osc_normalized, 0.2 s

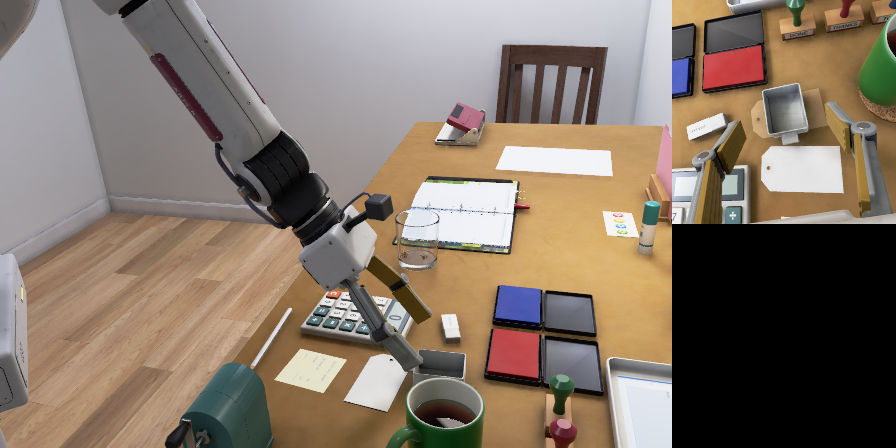R 603 -259 79, 46 -40 -79, -66 -75 0, 91. Camera 256 -791 519, 39 83 -41, 89 -45 -6

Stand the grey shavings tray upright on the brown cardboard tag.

[-0.062, 0.057, 0.157, 0.000, 0.000, 0.000, -0.27]
